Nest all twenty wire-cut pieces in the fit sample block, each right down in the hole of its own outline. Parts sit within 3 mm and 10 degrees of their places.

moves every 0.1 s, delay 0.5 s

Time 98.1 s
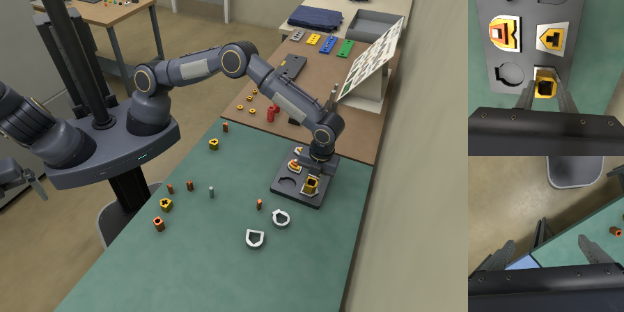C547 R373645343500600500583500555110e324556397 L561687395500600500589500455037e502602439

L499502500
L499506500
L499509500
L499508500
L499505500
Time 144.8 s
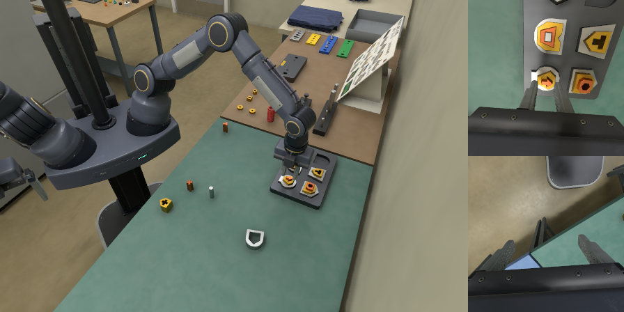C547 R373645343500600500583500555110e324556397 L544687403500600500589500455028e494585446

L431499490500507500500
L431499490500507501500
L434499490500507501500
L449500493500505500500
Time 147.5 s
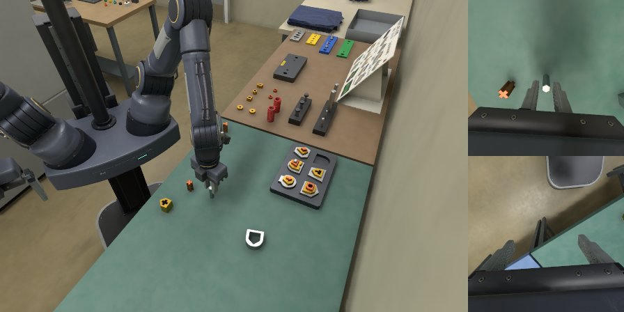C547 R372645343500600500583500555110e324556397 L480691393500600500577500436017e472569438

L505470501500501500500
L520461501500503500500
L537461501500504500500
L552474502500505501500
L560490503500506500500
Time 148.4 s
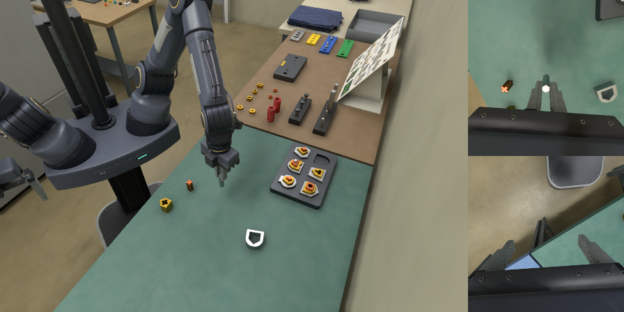C547 R372645343500600500583500555110e324556397 L492674393500600500574500433013e472565449

L566499502499507500500
L566500502499507499500
L561501503500507499500
L551503502500506499500
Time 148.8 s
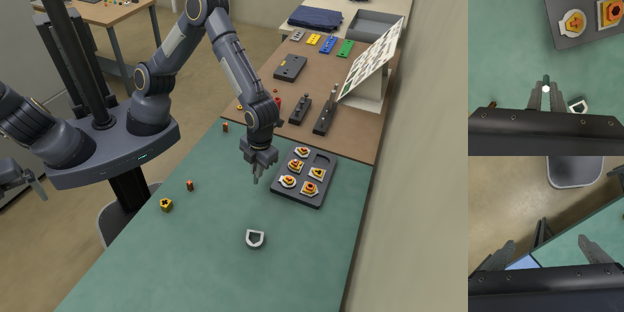C547 R372645343500600500583500555110e324556397 L520674394500600500567501425013e481571449

L535505501
L518507501499501499500
L506505500
L501502500
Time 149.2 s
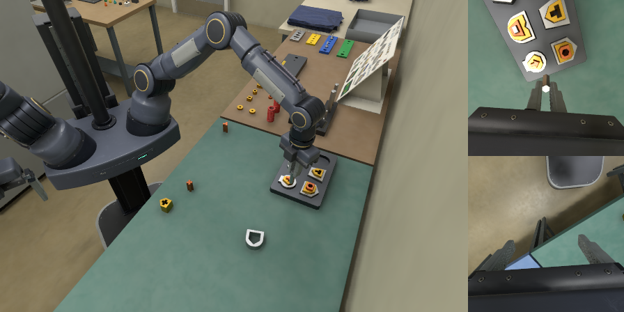C547 R373645343500600500583500555110e324556397 L548674395499600500558500419013e493584445

hold
L499499500
hold
hold
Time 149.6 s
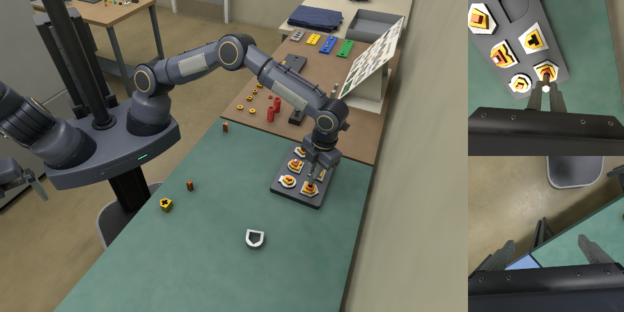C547 R373645343500600500583500555110e324556397 L561676396500600500554500416013e501597441

hold
hold
L498499500
hold
hold
L499498501
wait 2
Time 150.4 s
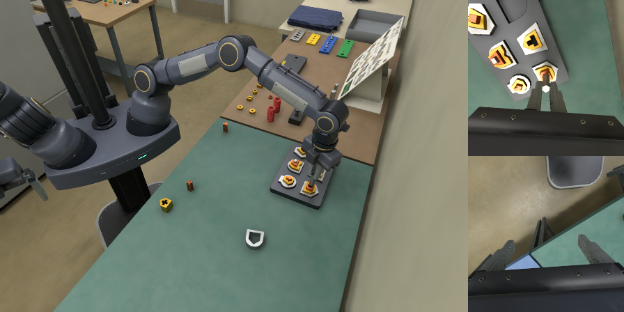C547 R373645343500600500583500555110e324556397 L562677395500600500554500416013e501598441

L500501501500501500500
L501502501
L499503501
L497503500
L498503500
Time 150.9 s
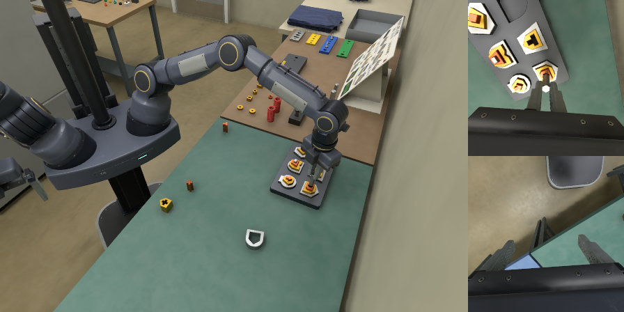C547 R373645343500600500583500555110e324556397 L561677395500600500554500416013e501598441

L499503500
hold
hold
hold
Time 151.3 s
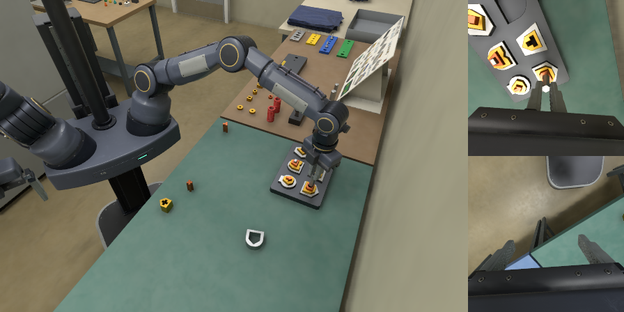C547 R373645343500600500583500555110e324556397 L562678395500600500554500416013e501598441

L499504501
L499510501
L499514501
L499514501
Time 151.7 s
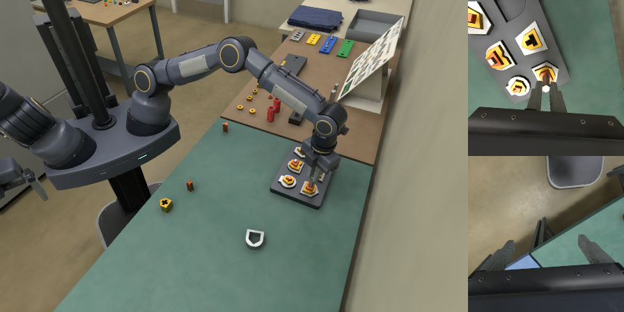C547 R373645343500600500583500555110e324556397 L561680395500600500554500416013e501599441

L499512501
L499509501
L499507501
L499505501501500500510
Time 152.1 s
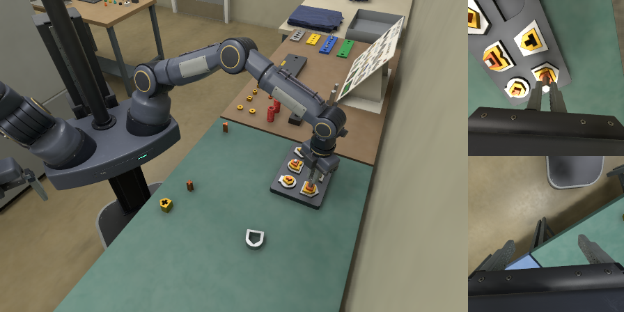C547 R373645343500600500583500555110e324556397 L561683395500600499554500416013e502600441

L499502501501500500508
hold
hold
L499498501
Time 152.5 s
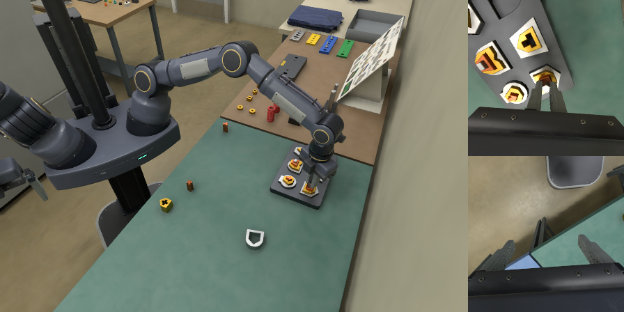C547 R373645343500600500583500555110e324556397 L561688395500600499554500416013e503602440

L499491500
L498484499499500500540
L492482494499497500540
L483485486500492500540
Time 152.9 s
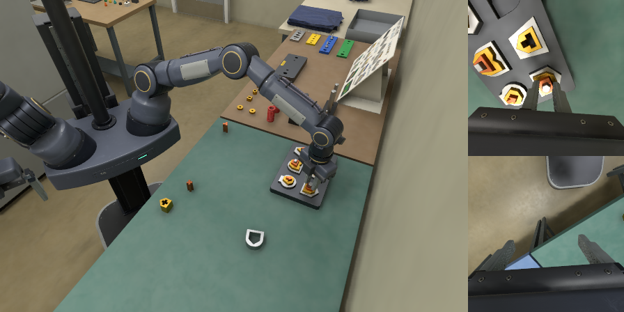C547 R373645343500600500583500555110e324556397 L561689395500600500554500416023e503603440

L468491472500485500539
L456496461500479500500
L449498455500475500500
L449499455500475500500
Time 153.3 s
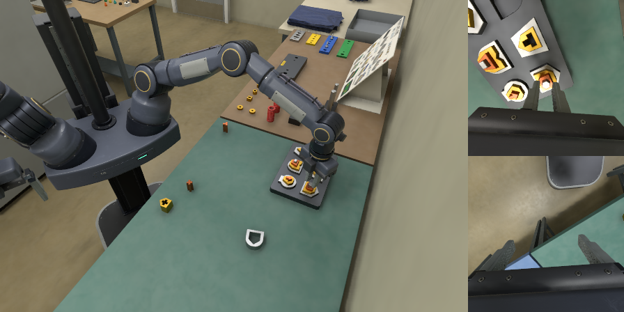C547 R373645343500600500583500555110e324556397 L561685395500600500554500416021e502601440

L448499454500475500500
L449500455500475500500
L453504459500477500500
L458509464500479500500
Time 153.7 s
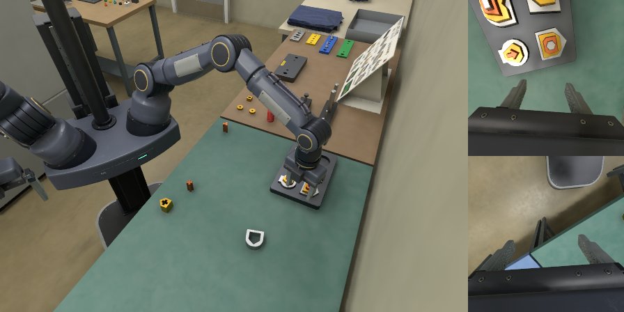C547 R373645343500600500583500555110e324556397 L546682381500600500573500432067e497595435

L471517475500485500500
L485523488500493500500e493514483
L494520496500497501500e497512490
L499511499
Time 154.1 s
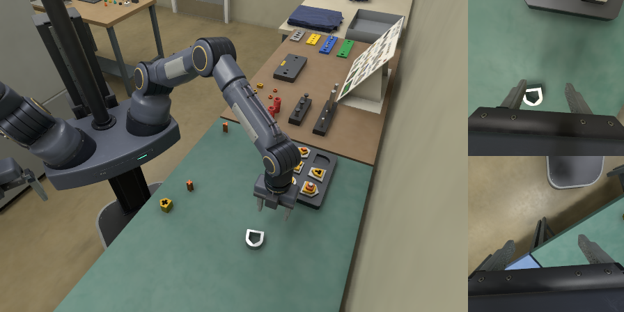C547 R372645343500600500583500555110e324556397 L524682362500600500593500463067e486591423

L500504501
hold
hold
L500499501
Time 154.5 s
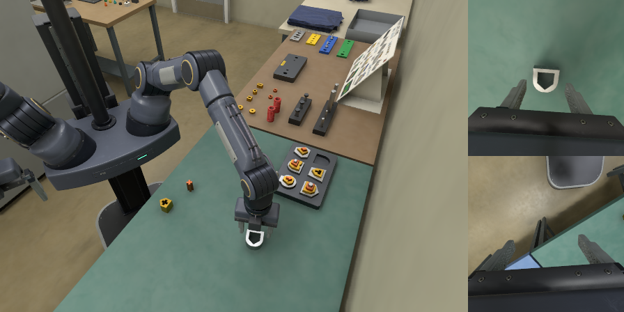C547 R372645343500600500583500555110e324556397 L514691352500600501598500481067e480595414

hold
hold
hold
L501499502
hold
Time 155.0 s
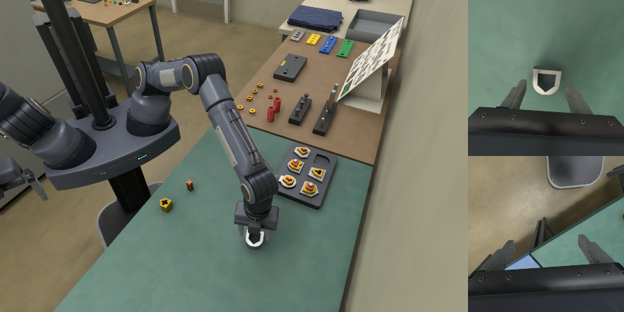C547 R372645343500600500583500555110e324556397 L514692352500600500598500481067e480597413

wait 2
L498506500
L498511499
L499512500
L500509500499501500460
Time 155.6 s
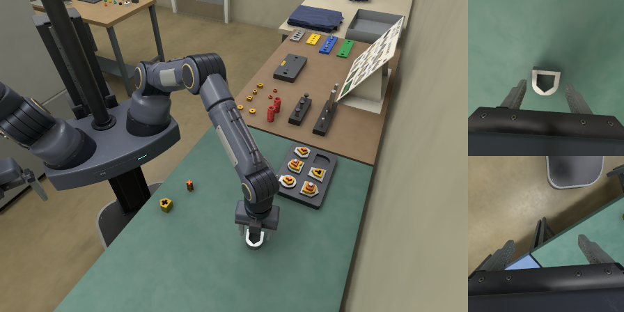C547 R372645343500600500583500555110e324556397 L514692352500600500598500481067e480597413

L499505501500501500460
L499501501500500500460
L500499501500500499460
L500499501500500500490
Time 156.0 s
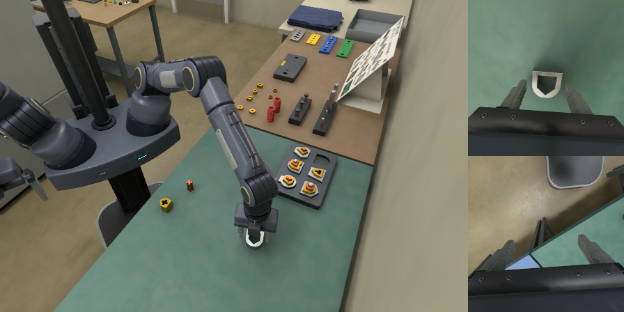C547 R372645343500600500583500555110e324556397 L514696352500600500598500481067e480599412

L500499501500500500490
L500497501499500500490
L501485502
L503470505500498500500
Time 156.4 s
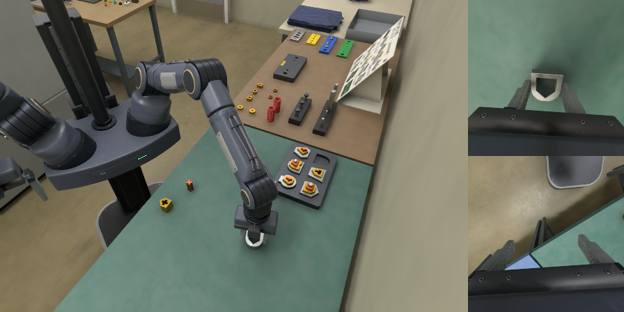C547 R372645343500600500583500555110e324556397 L514698352500600500598500481052e481600411

L512458516500492500500
L524454530500486500500
L535468542500481500500
L540484549500477500500
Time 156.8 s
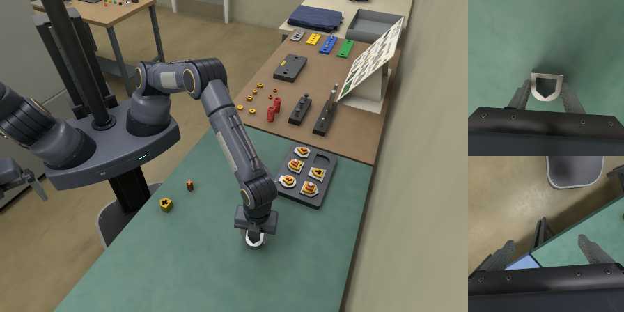C547 R372645343500600500583500555110e324556397 L514697352500600500598500480052e481600412

L542495551500476500500
L543497551501476500500
L543499552501476500500
L543499552500475500500
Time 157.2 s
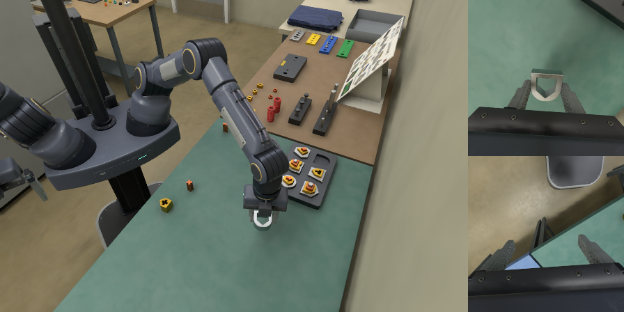C547 R372645343500600500583500555110e324556397 L521680361500600499600500495052e481590419

L542498551500475499500
L542498551500476499500
L542498551500477500500
L542500551500476500500
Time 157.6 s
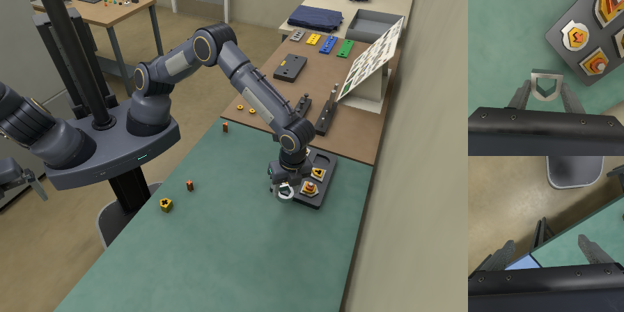C547 R372645343500600500583500555110e324556397 L540678382500600500595500531052e487586430

L542506551500476499500
L537513546500478499500
L530521538500482500500
L520526526500488500500
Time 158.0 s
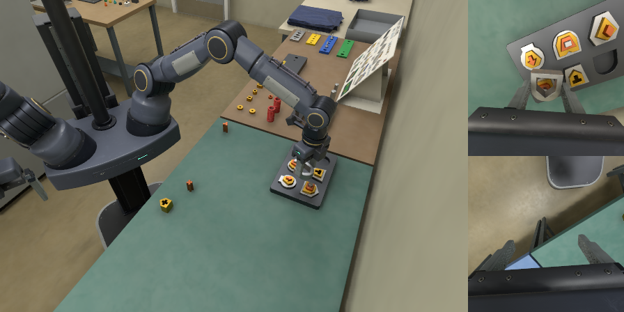C547 R373645343500600500583500555110e324556397 L558679404500600500578500563052e494589438

L510521513500494499500
L503509504
L499501500
hold
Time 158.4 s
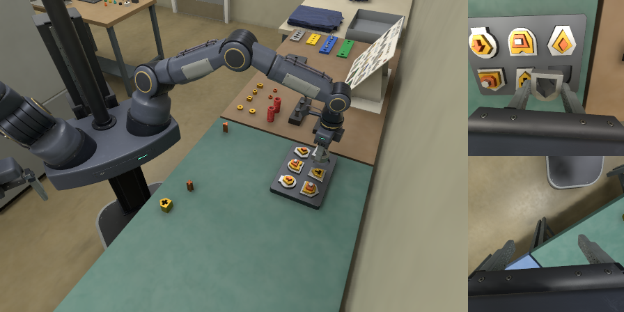C547 R373645343500600500583500555110e324556397 L576683425500600500552500585052e503598446

hold
hold
hold
L498498499
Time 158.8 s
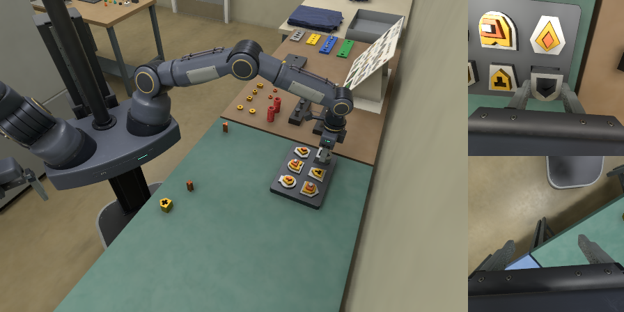C547 R373645343500600500583500555110e324556397 L580691430500600500545500589052e507607448

hold
L498497500
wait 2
L497500500
L496501500500500501500
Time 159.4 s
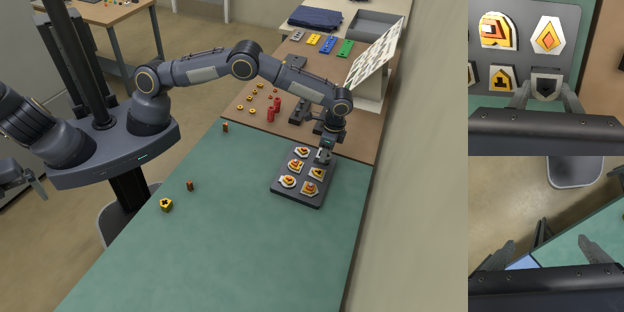C547 R373645343500600500583500555110e324556397 L580691430500600500546500589052e507607448

L498502500
L501503500
L500504500
L499503500
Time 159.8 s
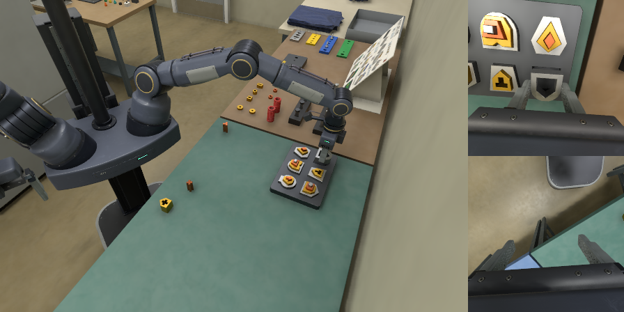C547 R373645343500600500583500555110e324556397 L580691430500600500546500589052e507607448

hold
hold
L499497500
L499497500500500499500
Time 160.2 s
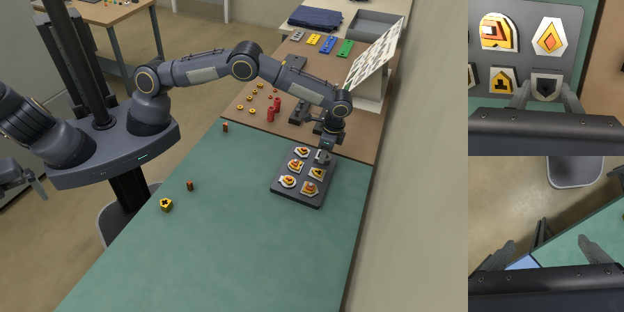C547 R373645343500600500583500555110e324556397 L579692430499600500546500589052e508608448

hold
hold
L499501500
L499504500
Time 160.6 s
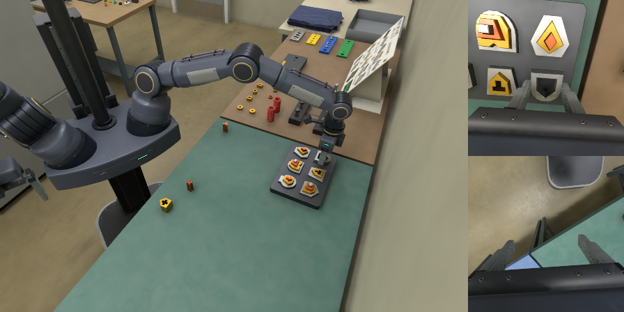C547 R373645343500600500583500555110e324556397 L579694429499600500546500589052e508609447

L499504500
L499503500500500500510
L499501500500500500508
hold
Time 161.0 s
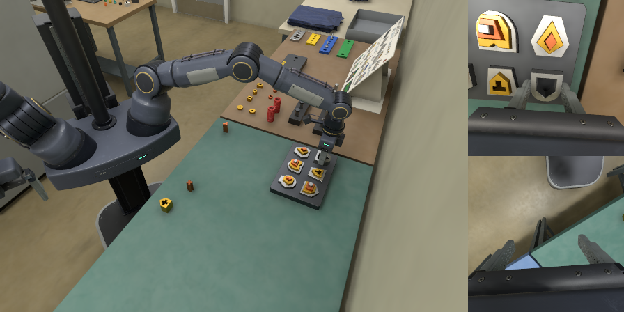C547 R373645343500600500583500555110e324556397 L579694429500600500546500589052e508609447

hold
hold
hold
L498497501
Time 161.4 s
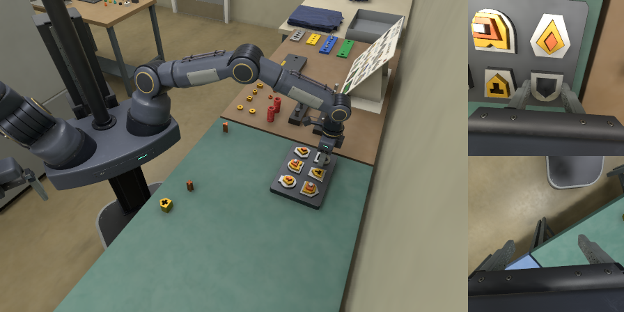C547 R373645343500600500583500555110e324556397 L579696429500600500546500589052e508610447

L497486501
L494474503500501500474
L481471511500507500500
L464476520500513500500
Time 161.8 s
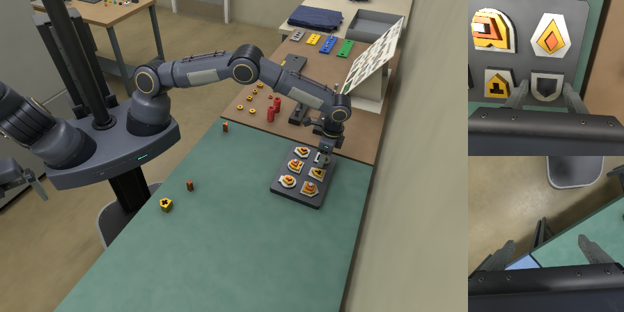C547 R373645343500600500583500555110e324556397 L579696429500600500546500589060e508610447

L449485526500517500500
L440494530500520500500
L437499532500521500500
L435500533500522500500
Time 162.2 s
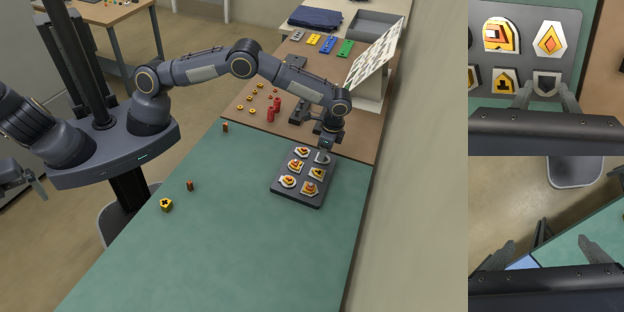C547 R373645343500600500583500555110e324556397 L578689430500600500547500588038e507606448

L435499533500522501500
L437499532500521501500
L437500533500521501500
L438500532501521501500
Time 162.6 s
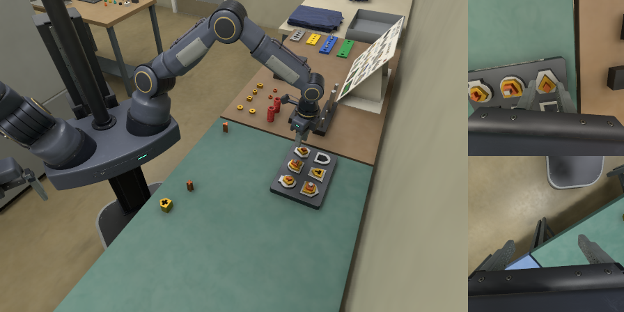C547 R372645343500600500583500555110e324556397 L556684442501600500569500573034e495583456

L437500533501521501500
L438500533500521501500
L443501530500520501500
L450502526500517500500
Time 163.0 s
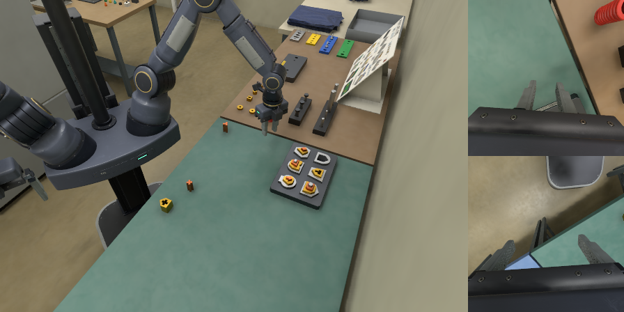C547 R373645343500600500583500555110e324556397 L529684456501600499588499547034e481567469

L465505518500512500500
L481508510501506501500
L493507504501502501500
L498504501
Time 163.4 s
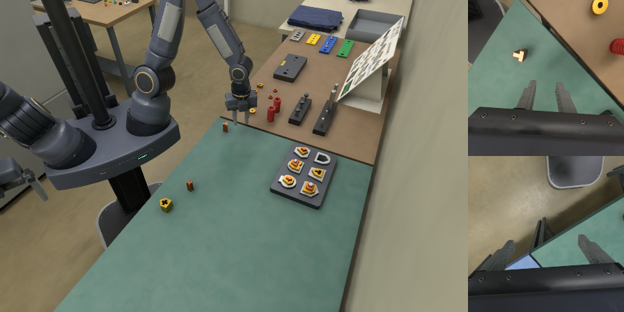C547 R372645343500600500583500555110e324556397 L502684469500600500599500517034e466559481

hold
hold
hold
hold
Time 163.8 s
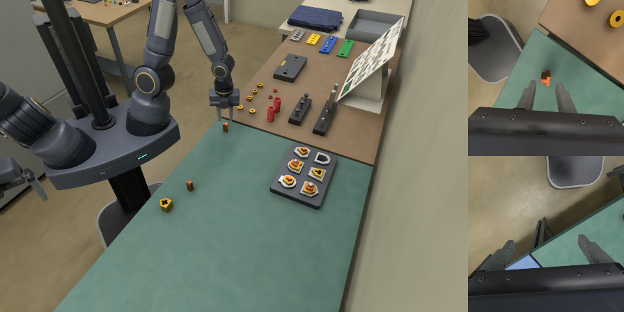C547 R372645343500600500583500555110e324556397 L490687476500600500600500501034e458557484

L500500501
hold
L501500501
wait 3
L498506500
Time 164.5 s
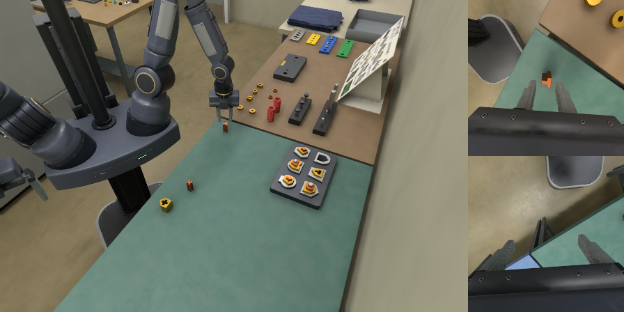C547 R372645343500600500583500555110e324556397 L490688476500600500600500501034e460557484

L498512500
L499512500
L499509500500500500467
L499505501
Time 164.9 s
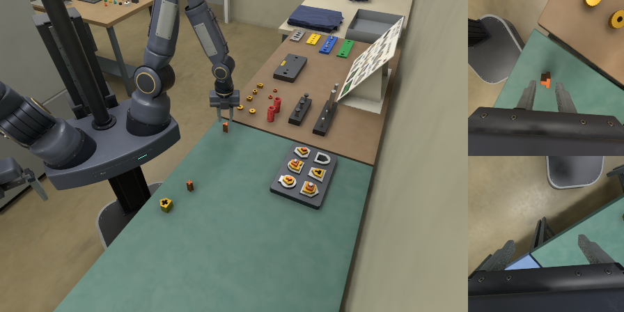C547 R372645343500600500583500555110e324556397 L490688476500600500600500502034e460558484

hold
hold
hold
hold
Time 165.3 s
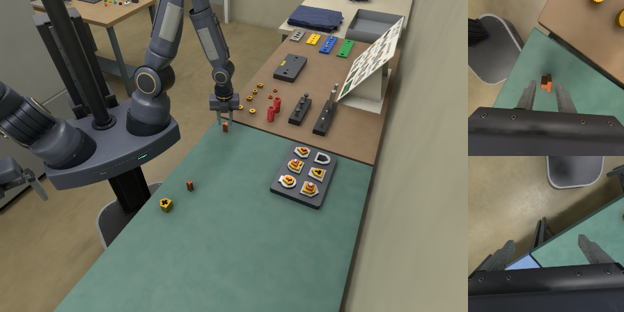C547 R373645343500600500583500555110e324556397 L490692476500600500600500502034e465559482

L501497499
L505485495500501500500
L513471490500502500500
L527461479500505500500
L540457469499507500500
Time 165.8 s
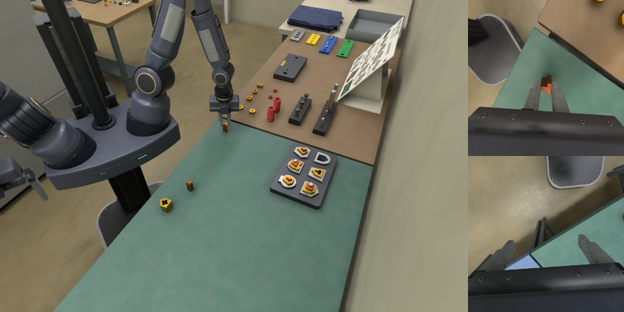C547 R372645343500600500583500555110e324556397 L490693476500600500600500502018e467560481

L547469463499508500500
L549486462500508500500
L551497460500509500500
L550500461500509499500
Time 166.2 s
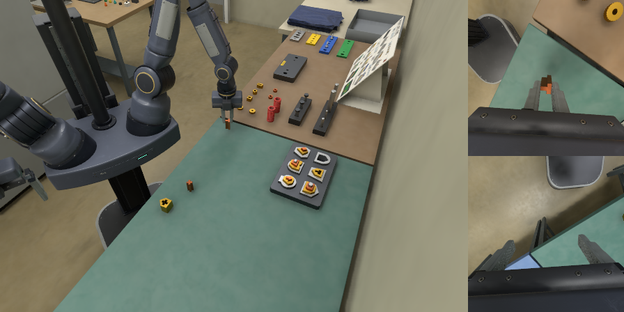C547 R372645343500600500583500555110e324556397 L494685473500600500600500499018e461558483

L549500461499508499500
L549499462499508499500
L549499462500509499500
L548499462500509499500
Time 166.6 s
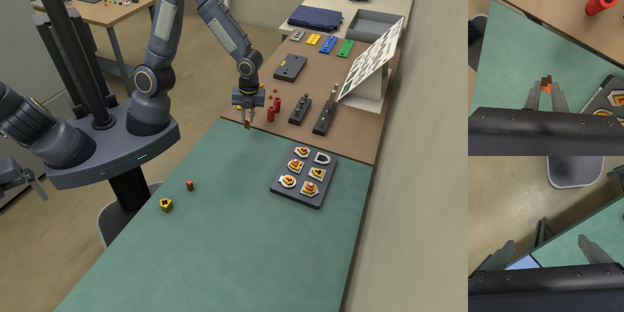C547 R372645343500600500583500555110e324556397 L514674457499600500599501487018e463558481

L549499462499508499500e531530469
L549500463499508500500
L547502464500508499500
L545506466500508499500
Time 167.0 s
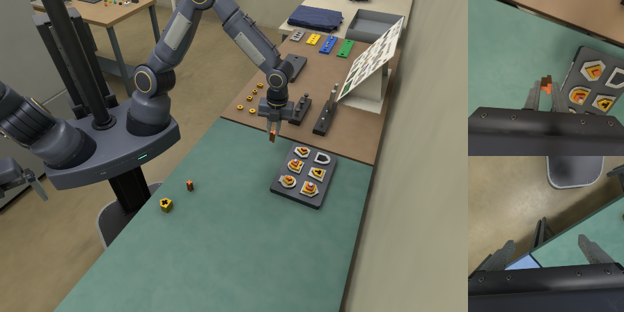C547 R373645343500600500583500555110e324556397 L536675440499600500597501475018e479566469

L536511472500506499500
L525516482499504499500
L512512491
L504505498
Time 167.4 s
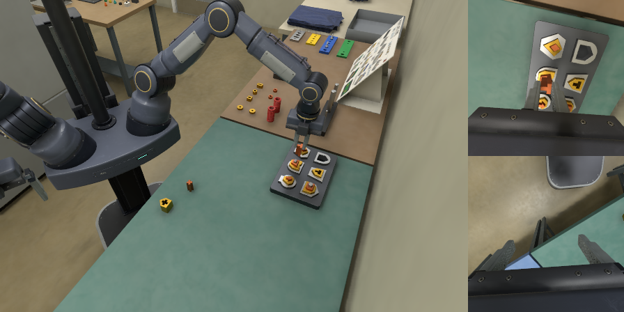C547 R373645343500600500583500555110e324556397 L557675423499600500593501462018e493580456

L500501501500500499500
hold
hold
hold
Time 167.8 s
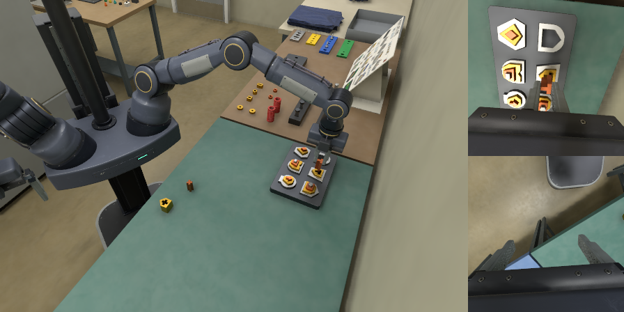C547 R373645343500600500583500555110e324556397 L571681412499600500589501455018e503599446

hold
hold
L499498500
hold
L498498501
